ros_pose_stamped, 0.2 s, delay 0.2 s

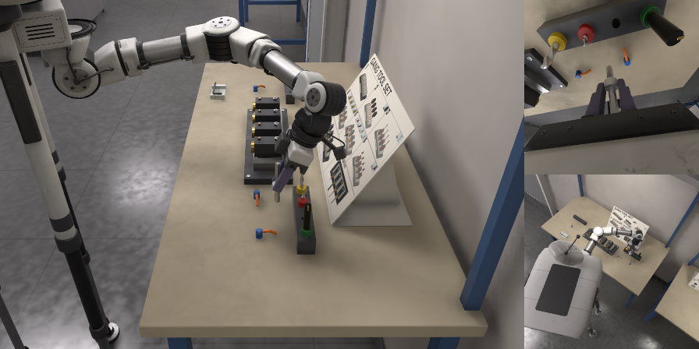R 581 -401 983, -37 17 -91, -42 -91 1, 23. Base. Camera 181 -1166 1610, 35 74 -57, 90 -43 0
pose: {position: {x: 0.5808, y: -0.4011, z: 0.9826}, orientation: {x: -0.955, y: 0.212, z: 0.204, w: 0.041}}
gripper: {position: 0.0228}
base: {forward: 0.0000, left: 0.0000, turn_left: 0.000}

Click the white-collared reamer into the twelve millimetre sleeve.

pose: {position: {x: 0.5793, y: -0.3998, z: 0.9823}, orientation: {x: -0.955, y: 0.212, z: 0.205, w: 0.042}}
gripper: {position: 0.0000}
base: {forward: 0.0000, left: 0.0001, turn_left: 0.000}
